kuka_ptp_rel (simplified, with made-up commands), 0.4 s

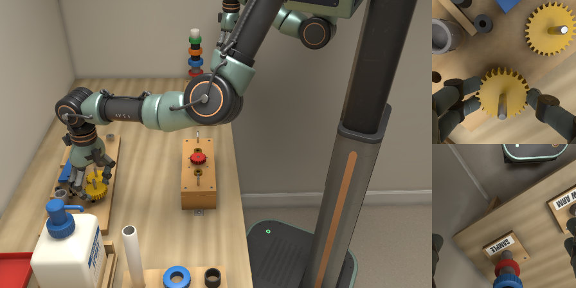R joints -1 -7 115 -8 -114 -93, 396 -211 187, 0 0 -100, 0 100 0, 126, tips 0 -75 146, 12 74 147, -12 74 147. L joints 8 31 72 30 -82 69, 445 467 70, 0 0 -100, -20 -98 0, 45, tips 0 31 145, 12 -30 146, -12 -31 146. Torso joints 872. Base. Camera -159 991 751, 36 -72 -59, -89 -46 1

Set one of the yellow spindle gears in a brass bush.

R: PTP_REL {A1 0.18, A2 0.01, A3 -0.27, A4 0.01, A5 0.02, A6 0.03}
L: PTP_REL {A1 -15.88, A2 2.24, A3 23.87, A4 1.73, A5 -4.49, A6 9.62}
L: GRIP(30.2)
